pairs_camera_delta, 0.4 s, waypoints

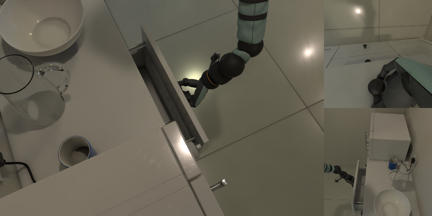R 41 -55 1011, -95 1 30, 21 74 65, 3, tips 16 33 107, 22 57 110, 5 44 65, -12 41 58, -27 39 53. Base. Camera 1007, 0 -36 -93

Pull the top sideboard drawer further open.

position x=+61 y=-27 z=+11 rotation rx=+0.4 ry=+0.2 rz=-0.1 grip=+1 thumb thumb_x=+0 thumb_y=+0 thumb_z=+0 index index_x=+0 index_y=+3 index_z=+0 middle middle_x=+0 middle_y=+0 middle_z=+3 ring ring_x=+0 ring_y=+0 ring_z=+3 little little_x=+0 little_y=+0 little_z=+1 | base forward=+0 left=+0 turn_left=+0.0
